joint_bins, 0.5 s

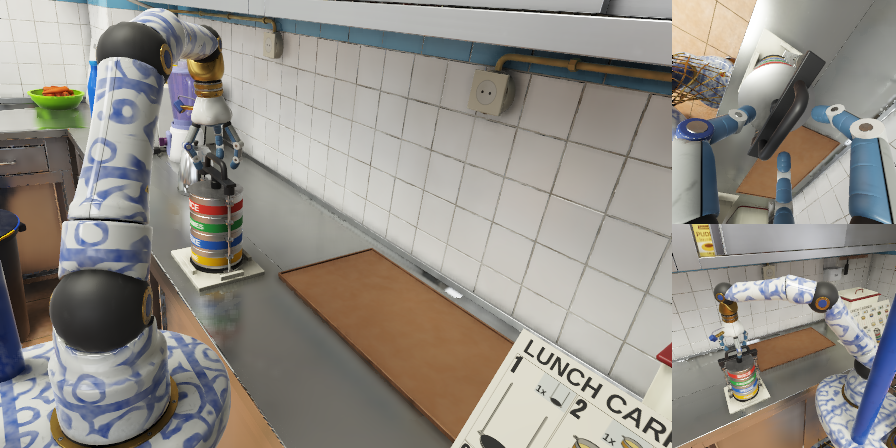R joints -61 31 -10 65 0 81 52, 392 431 277, 11 0 -99, 99 0 11, 71, tips 0 -44 146, 38 21 146, -38 22 146. Torso joints 592. Base. Camera -12 -524 600, 57 71 -41, 80 -59 10

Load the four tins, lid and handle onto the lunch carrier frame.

118 117 130 106 125 162 139 132 128 128 128 128 128 128 128 128 128 128 128 128 128
